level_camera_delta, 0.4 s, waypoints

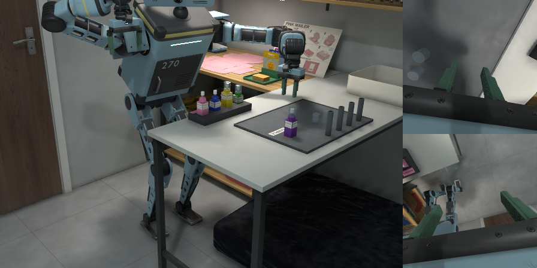R -301 398 1773, 0 100 0, -80 0 -59, 110. L 390 618 1892, -1 100 0, -75 -1 66, 43. Base. Camera 736, 0 40 92, 100 0 0

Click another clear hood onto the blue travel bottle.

R500500500 L613551440500459499500 B500500500
